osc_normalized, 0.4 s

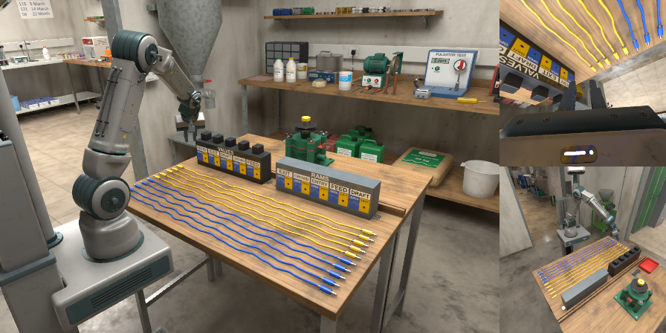R 533 297 200, 21 45 -87, -90 44 1, 22. Base. Camera -186 -860 664, 61 68 -41, 73 -68 -4

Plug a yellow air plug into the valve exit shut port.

[0.074, 0.463, -0.247, 0.004, 0.001, 0.424, 0.60, 0.000, 0.000, 0.000]
